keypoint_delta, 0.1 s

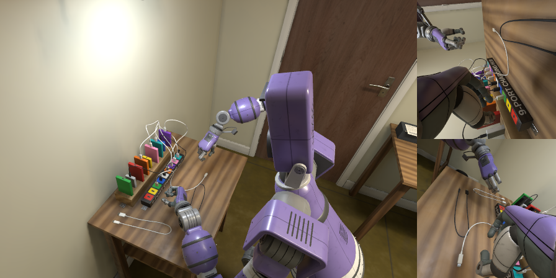R 66 929 901, -3 100 -2, -68 -4 -74, 16, tips 17 25 107, 17 69 108, 7 44 74, -10 40 66. L -106 940 667, -80 47 37, -40 4 -92, 16, tips 15 -31 124, 23 -63 125, 6 -62 125, -10 -40 66. Base. Camera 1049, 5 66 75, 100 -8 0

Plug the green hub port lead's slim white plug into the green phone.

R500503500498500496502500505t500503500i500496500m500500500r500500500 L503503500496492497500494505t500502500i500499500m500499500r500500500 B500500500
